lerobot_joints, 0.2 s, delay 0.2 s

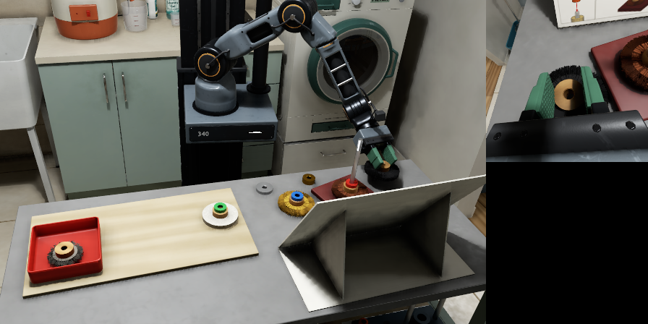R joints -62 47 100 -113 46 -35, 445 454 75, 88 22 -43, 25 -97 1, 36. Torso joints 524. Camera 1489 -114 814, -82 12 -57, 12 99 4
{"j1.pos": -61.8, "j2.pos": 46.7, "j3.pos": 100.0, "j4.pos": -112.5, "j5.pos": 46.3, "j6.pos": -34.6, "grip.pos": 38, "t1.pos": 524.3}

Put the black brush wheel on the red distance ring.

{"j1.pos": -61.1, "j2.pos": 34.4, "j3.pos": 99.9, "j4.pos": -96.1, "j5.pos": 46.4, "j6.pos": -52.3, "grip.pos": 0, "t1.pos": 524.3}
